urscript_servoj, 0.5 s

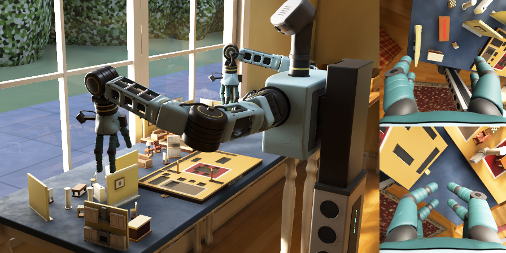R joints 94 66 -81 94 -87 102 -108, 482 -357 201, 0 0 -100, 73 -69 0, 16, tips 19 -17 131, 19 16 131, -19 16 131, -19 -17 131. L joints 64 93 -47 92 -75 104 -67, 386 492 226, 3 -21 -98, 33 -92 21, 112, tips 19 66 131, 19 -66 131, -19 -66 131, -19 66 131. Torso joints 648. Base. Camera -484 1483 671, 51 -81 -27, -84 -54 1
servoj([1.6381, 1.1541, -1.4136, 1.6464, -1.5263, 1.7851, -1.8860]) # right
rq_move(217) # right
set_thumb([0.019, -0.017, 0.131]) # right
set_index([0.019, 0.016, 0.131]) # right
set_middle([-0.019, 0.016, 0.131]) # right
set_ring([-0.019, -0.017, 0.131]) # right
servoj([1.1090, 1.6204, -0.8252, 1.6106, -1.3154, 1.8157, -1.1739]) # left
rq_move(0) # left
set_thumb([0.019, 0.066, 0.131]) # left
set_index([0.019, -0.066, 0.131]) # left
set_middle([-0.019, -0.066, 0.131]) # left
set_ring([-0.019, 0.066, 0.131]) # left
set_torso([0.648])
set_base([0.000, 0.000, 0.0000])

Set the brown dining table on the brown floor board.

servoj([1.6356, 1.1579, -1.4145, 1.6521, -1.5269, 1.7816, -1.8844]) # right
rq_move(216) # right
set_middle([-0.019, 0.017, 0.131]) # right
set_ring([-0.019, -0.016, 0.131]) # right
servoj([1.2166, 1.2844, -0.8249, 1.5242, -1.6648, 1.9677, -1.0335]) # left
set_torso([0.650])
set_base([0.000, 0.000, 0.0004])
